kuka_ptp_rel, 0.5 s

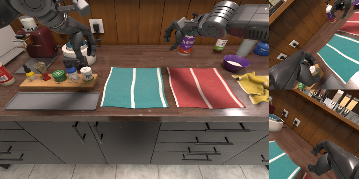R joints 130 38 -125 88 80 -26 51, 662 -153 1088, 35 21 -91, 88 24 40, 36, tips 15 21 124, 24 72 126, 7 72 126, -10 40 66, -21 40 59. L joints 117 46 -86 101 85 -79 43, 526 166 1103, -1 0 -100, -97 25 1, 37, tips 15 -21 124, 24 -72 125, 6 -73 125, -10 -40 66, -21 -39 60. Torso joints 240. Base. Head 0 39. Camera 123 0 1332, 72 0 -70, 0 -100 0

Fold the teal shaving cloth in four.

R: PTP_REL {A1 -3.52, A2 -9.73, A3 1.86, A4 -12.16, A5 13.63, A6 -13.36, A7 -10.30}
R: GRIP(35.5)
L: PTP_REL {A1 -4.92, A2 -12.81, A3 -2.34, A4 -15.03, A5 -6.01, A6 3.96, A7 1.60}
L: GRIP(36.7)
